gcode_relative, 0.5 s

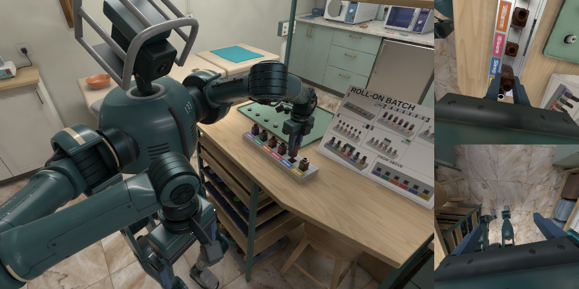R 366 -199 232, 0 0 -100, 0 -100 0, 110. L 309 409 103, 0 0 -100, 32 95 0, 25. Base. Camera 580 -348 685, -53 60 -60, 77 64 -4

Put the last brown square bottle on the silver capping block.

T2 G91 G1 X0.9 Y-2.1 Z-5.3 A-0.2 B0.5 C0.1 S0.0
